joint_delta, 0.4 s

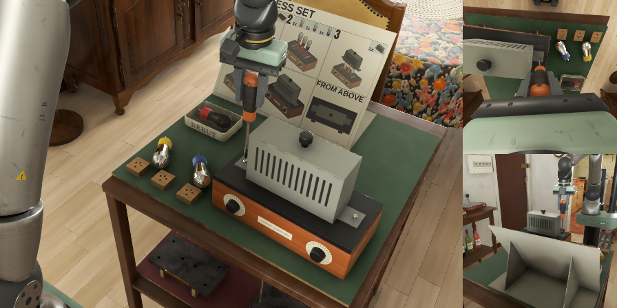R joints -13 26 -24 89 12 67 -22, 576 -45 269, 0 0 -100, -14 99 0, 31. Torso joints 525. Camera -85 -407 794, 64 38 -67, 54 -84 3

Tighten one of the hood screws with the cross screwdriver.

R585488617499444494015490
